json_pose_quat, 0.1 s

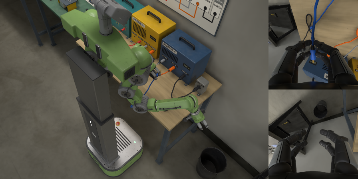R 333 -549 970, 29 -40 -87, 47 85 -23, 36, tips 18 -26 147, 18 26 146, -18 26 146, -18 -26 146. L 325 -117 1071, 31 -39 -86, 7 92 -39, 3, tips 18 7 147, 18 -12 147, -18 -13 146, -18 13 146. Base. Camera -492 -783 2337, 40 43 -81, 75 -66 1
{"right": {"position": [0.333, -0.549, 0.970], "rotation": [0.192, 0.216, 0.942, -0.168], "gripper": 0.036, "thumb": [0.018, -0.026, 0.147], "index": [0.018, 0.026, 0.146], "middle": [-0.018, 0.026, 0.146], "ring": [-0.018, -0.026, 0.146]}, "left": {"position": [0.325, -0.117, 1.071], "rotation": [0.164, 0.003, 0.966, -0.202], "gripper": 0.003, "thumb": [0.018, 0.007, 0.147], "index": [0.018, -0.012, 0.147], "middle": [-0.018, -0.013, 0.146], "ring": [-0.018, 0.013, 0.146]}, "base": [0.000, 0.000, 0.000]}

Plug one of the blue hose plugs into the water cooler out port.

{"right": {"thumb": [0.018, -0.027, 0.146], "index": [0.018, 0.027, 0.146]}, "left": {"rotation": [0.163, 0.003, 0.966, -0.202], "gripper": 0.000, "thumb": [0.018, -0.026, 0.125], "index": [0.018, 0.033, 0.113], "middle": [-0.018, 0.029, 0.117], "ring": [-0.018, -0.029, 0.117]}}
